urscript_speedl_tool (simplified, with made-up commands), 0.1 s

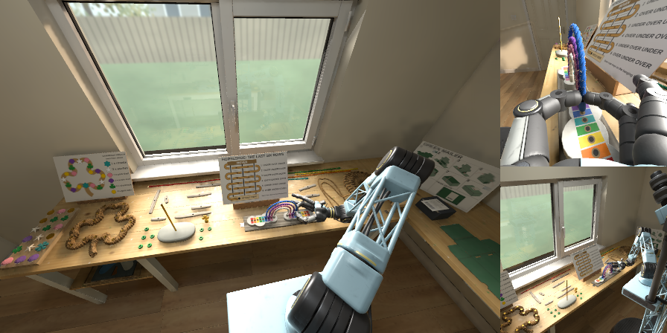R 267 832 580, -99 10 13, 14 2 99, 1, tips 0 -15 158, 30 95 176, 0 9 160, -30 95 176. Base. Camera 905, 0 65 76, 100 0 0

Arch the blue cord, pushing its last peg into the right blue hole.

speedl(in_tool([-0.023, 0.007, 0.001, -0.05, -0.17, 0.02]), a=5)
rq_move(255)
set_thumb([0.000, 0.000, 0.000])
set_index([0.000, 0.000, 0.000])
set_middle([0.000, 0.000, 0.000])
set_ring([0.000, 0.000, 0.000])
set_base([0.000, 0.000, 0.00])
